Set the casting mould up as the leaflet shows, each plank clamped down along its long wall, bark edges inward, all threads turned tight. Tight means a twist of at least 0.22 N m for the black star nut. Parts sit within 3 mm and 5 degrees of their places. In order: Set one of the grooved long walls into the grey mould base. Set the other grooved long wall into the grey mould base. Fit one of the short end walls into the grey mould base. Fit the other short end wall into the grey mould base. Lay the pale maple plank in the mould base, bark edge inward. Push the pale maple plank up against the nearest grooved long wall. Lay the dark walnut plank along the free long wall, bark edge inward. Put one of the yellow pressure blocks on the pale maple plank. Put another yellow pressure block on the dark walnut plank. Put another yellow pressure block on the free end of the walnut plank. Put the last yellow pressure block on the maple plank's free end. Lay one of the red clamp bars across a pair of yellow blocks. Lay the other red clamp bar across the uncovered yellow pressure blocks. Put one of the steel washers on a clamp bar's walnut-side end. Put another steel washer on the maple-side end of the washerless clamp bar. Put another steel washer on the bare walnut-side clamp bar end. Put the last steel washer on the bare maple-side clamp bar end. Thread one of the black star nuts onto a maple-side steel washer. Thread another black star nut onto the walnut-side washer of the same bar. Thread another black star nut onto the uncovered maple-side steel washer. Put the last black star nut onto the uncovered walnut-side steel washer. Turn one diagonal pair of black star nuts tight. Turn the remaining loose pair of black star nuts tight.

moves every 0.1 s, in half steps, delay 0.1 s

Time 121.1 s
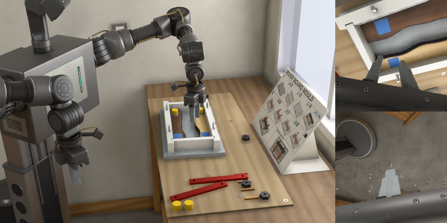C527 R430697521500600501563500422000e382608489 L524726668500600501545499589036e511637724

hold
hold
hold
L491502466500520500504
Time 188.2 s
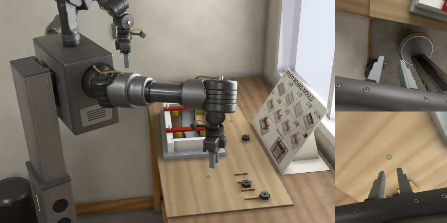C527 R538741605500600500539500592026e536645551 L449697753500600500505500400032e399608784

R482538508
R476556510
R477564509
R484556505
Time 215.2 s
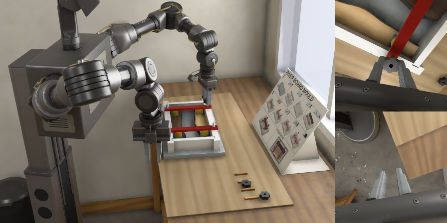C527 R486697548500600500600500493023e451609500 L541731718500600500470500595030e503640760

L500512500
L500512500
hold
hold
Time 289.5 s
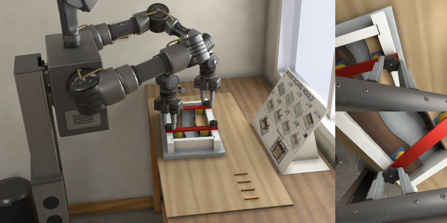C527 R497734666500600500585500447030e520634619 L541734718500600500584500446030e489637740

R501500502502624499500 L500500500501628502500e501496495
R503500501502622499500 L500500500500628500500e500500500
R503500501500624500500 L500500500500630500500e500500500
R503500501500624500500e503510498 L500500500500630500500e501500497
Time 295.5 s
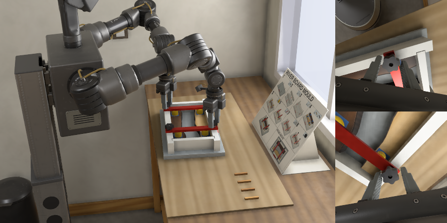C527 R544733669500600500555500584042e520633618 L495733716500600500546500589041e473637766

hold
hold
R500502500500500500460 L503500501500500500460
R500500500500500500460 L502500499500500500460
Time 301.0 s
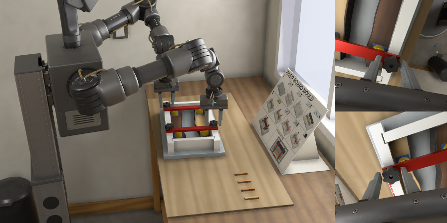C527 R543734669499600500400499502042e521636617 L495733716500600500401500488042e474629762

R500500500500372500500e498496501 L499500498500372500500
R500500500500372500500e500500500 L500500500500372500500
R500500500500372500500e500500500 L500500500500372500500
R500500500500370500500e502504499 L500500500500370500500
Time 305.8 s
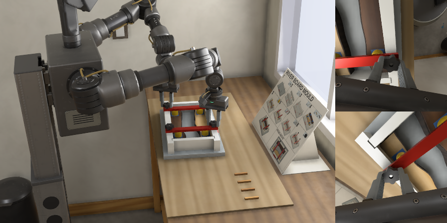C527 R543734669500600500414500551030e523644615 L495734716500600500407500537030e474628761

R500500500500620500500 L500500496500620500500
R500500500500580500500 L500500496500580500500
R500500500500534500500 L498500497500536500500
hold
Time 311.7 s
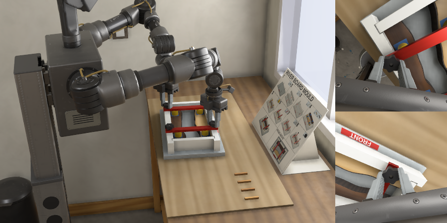C527 R543734669500600499559500419030e523643615 L494734716500600500571500429030e473634764

R500500500500628500500e501498497 L503500501500628500500
R500500500500630500500e501498497 L502500499500630500500
R500500500500630500500e500502500 L502500499500628500500
R500500500500630500500e500500500 L503500498500630500500
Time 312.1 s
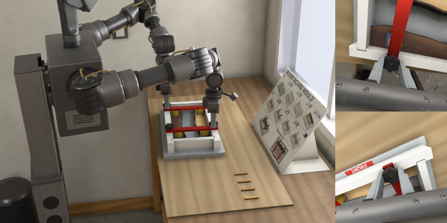C527 R543734669500600500486500401030e523644615 L494734716500600500502500400030e473632763

R500500500500628500500e500500500 L503500498500628500500
R500500500500628500500e500498500 L503500498500628500500
R500500500500630500500e500500500 L502500496500630500500
R500500500500628500500e500500500 L502500496500628500500
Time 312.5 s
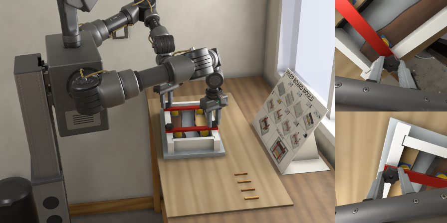C527 R543734669499600500410500457030e523644615 L494734716500600500418500443030e474630762

R500500500500628500500e500500500 L502500496500628500500
R500500500500630500500e499502503 L501500497500630500500
R500500500500630500500e499502503 L501500497500630500500
R500500500500630500500e499504503 L500500496500628500500
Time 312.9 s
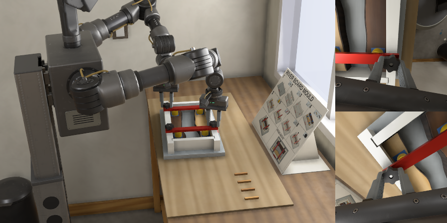C527 R543734669500600500409500541030e524644614 L495734716500600500403500526030e474628761

R500500500500620500500 L500500496500620500500
R500500500500580500500 L500500496500582500500
R500500500500534500500
hold
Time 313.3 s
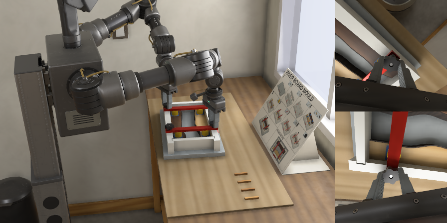C527 R543734669500600500463500593030e524646614 L495734716500600500448500585030e474627760

hold
R500500500500500500512 L499500498500500500512
hold
hold
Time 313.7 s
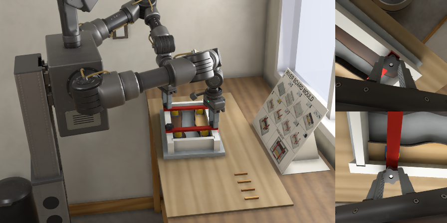C527 R543734669500600500466500594030e524646614 L495734716500600500451500587031e474627760

L499500498
R499500498500492500500 L499500498500492500500
R499500498500452500500 L500500500500452500500
R500498500500406500500e495474508 L500500500500406500500e499502503
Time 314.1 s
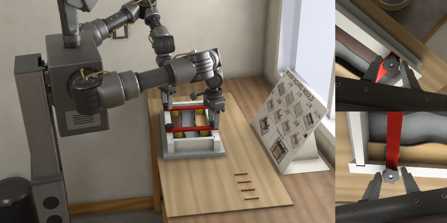C527 R543734669500600500464500593042e524646614 L495734716500600500450500586042e474627760

R500498500500378500500 L500500500500378500500
R500498500500372500500 L500500500500372500500
R500500500500372500500 L498500501500370500500
R500500500500370500500e488466514 L500498500499370498500e497506506
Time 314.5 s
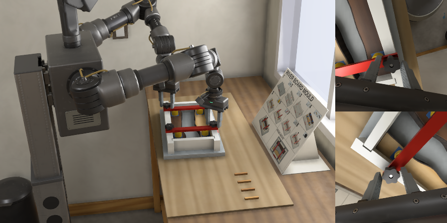C527 R543734669500600501417500556042e523641615 L495734716500600500409500542042e474628761

R500500500500372500500 L500500500500372500500
R499498498500372500500e490474511 L500500500500372500500
R499500498500372500500e497492502 L499500498500370500500
R500500500500372500500e498496501 L499500498502372499500
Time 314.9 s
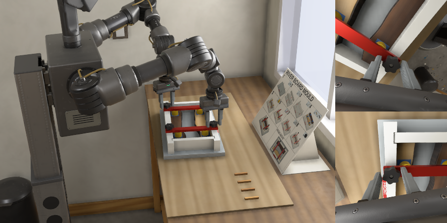C527 R543734669499600500407499462042e521635618 L495734716500600500415500448042e474630762

R500500500500370500500e500500500 L500500500502370499500
R500500500500370500500e498496501 L500498500500372500500
R500500500500372500500e501502497 L500500500500372500500
R498500501500372500500e501500497 L500500500500372500500
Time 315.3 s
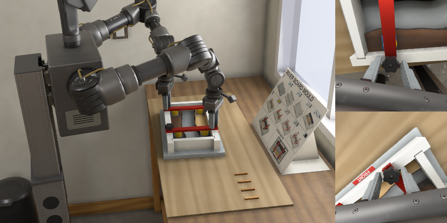C527 R544734669499600500470500405042e520635618 L495734716500600500486500401042e474632763

R500500500500372500500e501500497 L500500500500370500500
R500500500500372500500e498496501 L500500500500372500500
R500500500500372500500e499496498 L500500500500372500500
R500498500500372500500e501500497 L500498500500374500500
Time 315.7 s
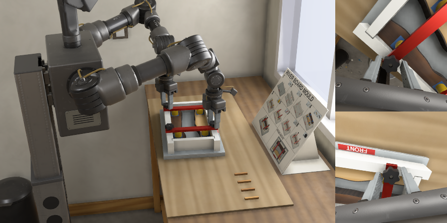C527 R544734669500600499554500416042e520635618 L495734716500600500567500426042e473634764

R499500498500372500500e502504496 L499498498500370500500
R500500500500372500500e501500497 L499500498500372500500
R500500500500372500500e500498500 L499500498500372500500
R500498500500370500500e500498500 L500500500500372500500
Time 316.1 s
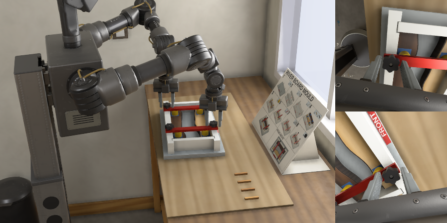C527 R543734669500600500599500486042e520635618 L495734716500600500600500503042e473636765

R500500500500372500500e501500497 L500500500500372500500
R500500500500380500500 L500500500500380500500
R500500500500420500500 L500500500500420500500
L500500500500464500500
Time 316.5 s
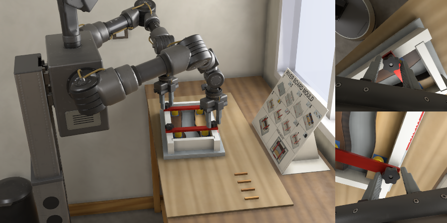C527 R544734669501600500575500566042e520634618 L495734716500600500564500577042e473637766

R499500498500494500500
L499500498
hold
hold
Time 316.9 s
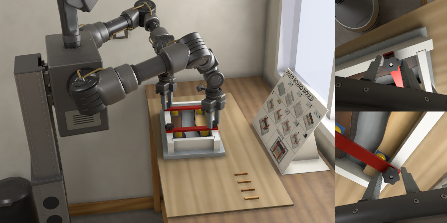C527 R543734669501600500564500577042e520633618 L495734716500600500550500586042e473638766

R500498500500500500460 L500500500500500500460
R500498500500500500460 L498500501500500500460
R500498500500500500460 L498500501500500500460
R500500500 L500500500500500500463
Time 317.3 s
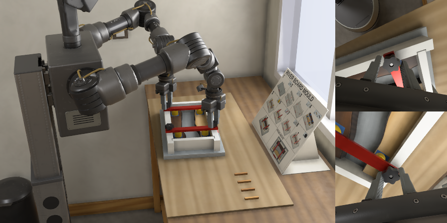C527 R543734669500600500564500577031e520633618 L495734716500600500550500586037e473638766

hold
hold
R500500500500508500500 L499498498500508500500
R500500500500546500500 L499500498500546500500e501488497
R500500500500590500500 L499500498500590500500
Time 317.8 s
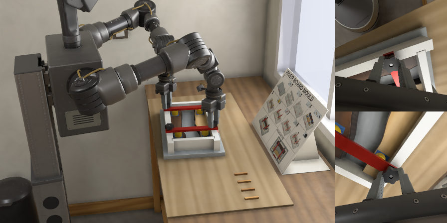C527 R543734669500600500565500576030e520633618 L495734716500600500552500586030e473638766

R500500500500616500500 L500500500500614500500
R500500500500624500500 L500500500501620502500
R500500500500622500500 L500500500501620502500e502490496
R500500500500624500500 L500500500500622500500
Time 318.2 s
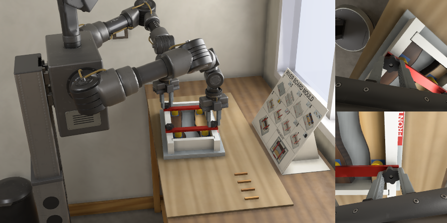C527 R543734669500600500598500518030e522638617 L495734716500600500594500535030e473637765

R500500500500624500500 L500500500500622500500
R500500500500622500500e506520494 L500500500500622500500e502488492
R500500500502624499500e502506496 L500500500500622500500
R500500500502622499500 L502500499500622500500
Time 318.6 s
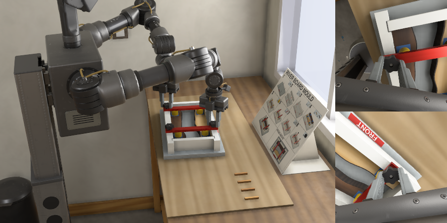C527 R543734669500600499579500439030e523644615 L495734716500600500589500455030e473635765

R500500500500622500500e500502500 L502500499500622500500
R500500500500624500500e501496497 L502500499500622500500
R500500500500622500500e501496497 L502500499500620500500
R500500500500624500500e500500500 L502500499500622500500
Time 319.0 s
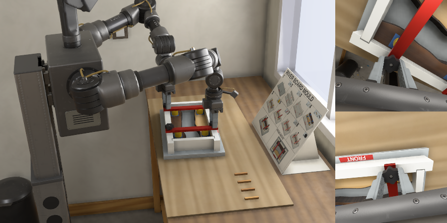C527 R543734669500600500508500400030e523644615 L495734716500600500527500404030e473633764

R500500500500622500500e500502500 L502500499502620499500
R500500500500622500500e500500500 L502500499500620500500
R500500500500622500500e500498500 L502500499500622500500
R500500500500618500500 L502500499500618500500
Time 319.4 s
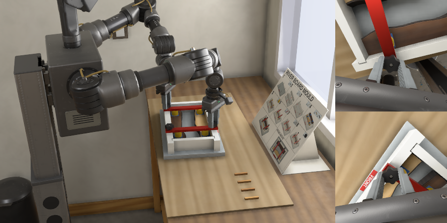C527 R543734669499600500431500428030e523644615 L495734716500600500448500415030e474631763

R500500500500604500500e500500500 L501500497500602500500
R500500500500586500500 L501500497500584500500
R500500500500566500500 L501500497500564500500
R500500500500550500500e500500500 L501500497500548500500
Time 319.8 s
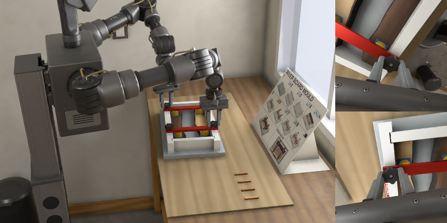C527 R543734669500600500401500489031e524644615 L495734716500600500405500468030e474630762

R500500500500530500500 L501500497500530500500
R500500500500514500500
hold
hold
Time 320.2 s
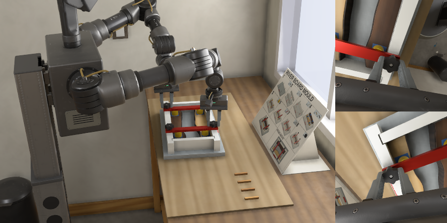C527 R543734669500600500401500510031e524644615 L495734716500600500401500489030e474630762

R500500500500502500512 L501498497500502500511
hold
hold
L500500500500502500500
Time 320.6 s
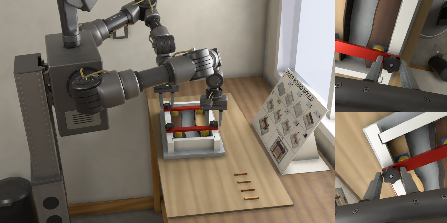C527 R543734669500600500401500511043e524644615 L495734716500600500401500489042e474629762

hold
hold
hold
hold
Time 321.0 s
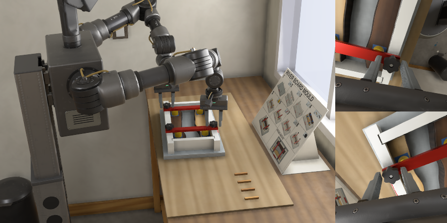C527 R543734669500600500401500511043e523644615 L495734716500600500400500490041e474630762

R499470498 L500474500
R498442492e496442489 L495446503
R486434457e507432449 L478424522
R469446416500500500527e520446404 L455420545500500500528
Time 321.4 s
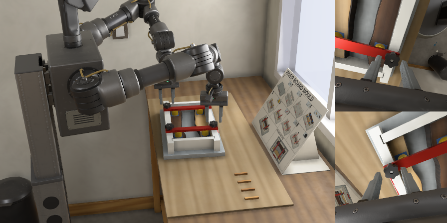C527 R543727668500600500401500511043e523640614 L495728717500600500400500490041e472626762

R460462389e520448381 L443424564
R459472383e511448382 L439434566
R459476380 L447448559
R457476379 L458462548
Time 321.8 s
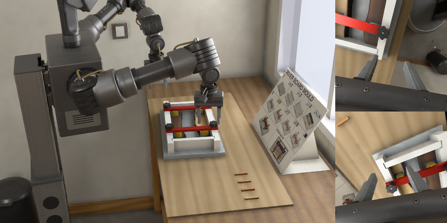C527 R537721650500600501401500511065e526628594 L485715727500600500400500490057e456616773

R458476378 L477478528
R459478380
R460478377e478480383
R460478377e469478381 Le501492495
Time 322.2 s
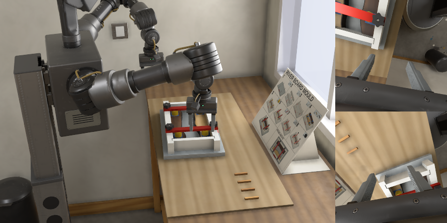C527 R528715624500600501401500511070e526624569 L479709733500600500400500490069e447614778

R457476379
R458476385
R464480403
R475486426e461488430
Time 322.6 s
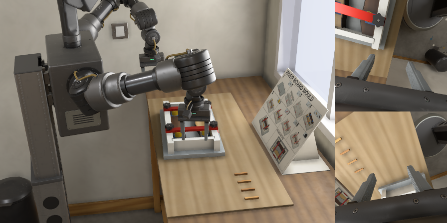C527 R520711601500600501401500511070e518621545 L479709733500600500400500490069e447613778

R487494459e474486464
R495498484e488492488
hold
hold
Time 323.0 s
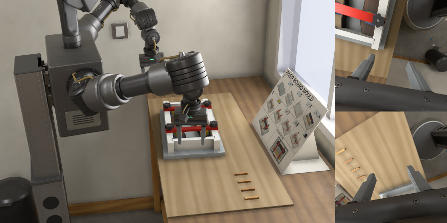C527 R517709593500600501401500511070e513619536 L480709733500600500400500490069e447613778

hold
hold
hold
hold
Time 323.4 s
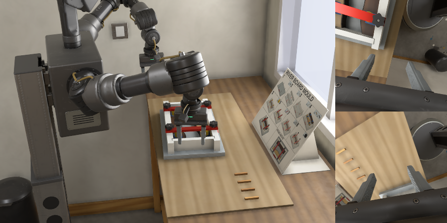C527 R517709593500600500401500511070e513619536 L480709733500600500400500490069e447613778

hold
hold
hold
hold
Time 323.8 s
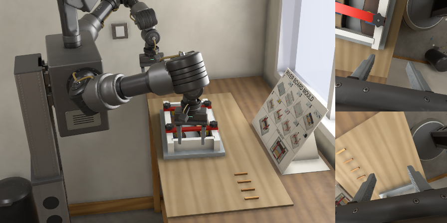C527 R517709593500600500401500511070e513619536 L480709733500600500400500490069e447613778

hold
hold
hold
hold
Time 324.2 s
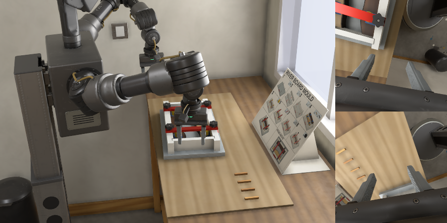C527 R517709593500600500401500511070e513619536 L480709733500600500400500490069e447613778

hold
hold
hold
hold
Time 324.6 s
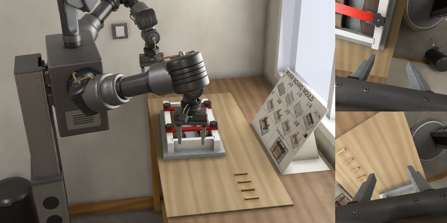C527 R517709593500600500401500511070e513619536 L480709733500600500400500490069e447613778

done
